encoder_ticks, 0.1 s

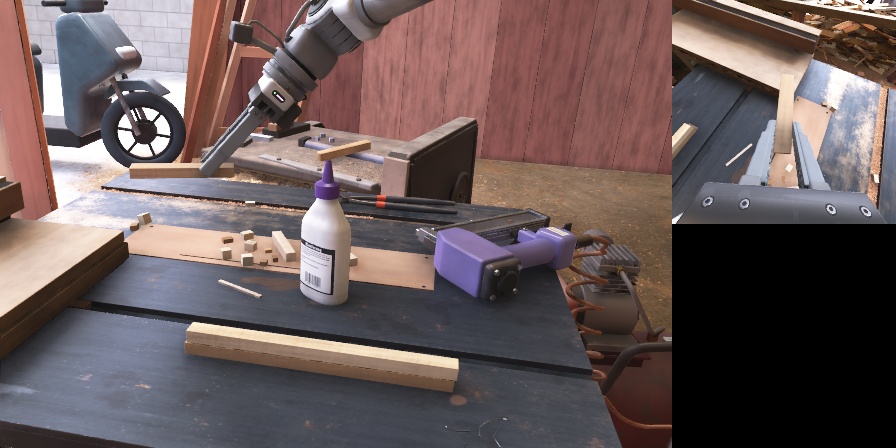R joints -29 77 -61 67 -70 -57 -83, 780 95 920, 57 35 -74, 52 -85 0, 23. Torso joints 320. Camera 366 737 1134, 32 -87 -37, -93 -36 4
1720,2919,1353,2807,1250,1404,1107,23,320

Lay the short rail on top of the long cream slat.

1613,2866,1327,2915,1242,1437,1147,0,318
